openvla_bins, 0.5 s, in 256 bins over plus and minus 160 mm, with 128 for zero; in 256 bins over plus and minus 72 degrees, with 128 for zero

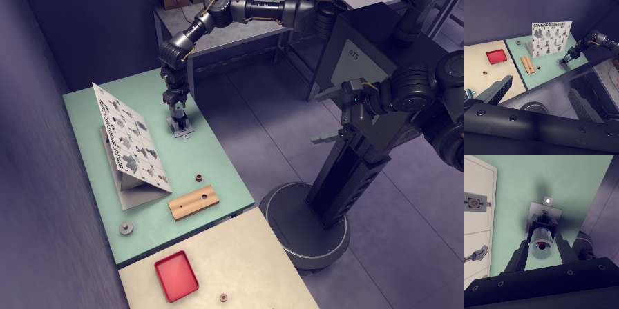R -228 -192 1398, -6 57 82, 59 -65 49, 51. L 207 -87 787, -68 20 70, 19 -88 43, 110. Base. Camera 1162, 6 -57 -82

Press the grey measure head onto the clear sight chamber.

129 118 114 128 128 128 119 128 128 128 128 128 128 255 128 128 128
